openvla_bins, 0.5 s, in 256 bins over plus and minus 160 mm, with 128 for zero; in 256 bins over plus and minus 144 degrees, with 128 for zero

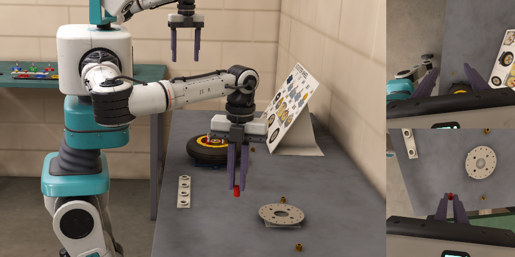R 107 135 1245, -1 95 30, 97 9 -24, 15. L -30 -270 1969, -2 95 30, 96 -6 26, 76. Base. Camera 1486, 2 -95 -30

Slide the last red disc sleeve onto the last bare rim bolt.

127 85 217 128 128 128 0 128 128 128 128 128 128 151 128 128 128
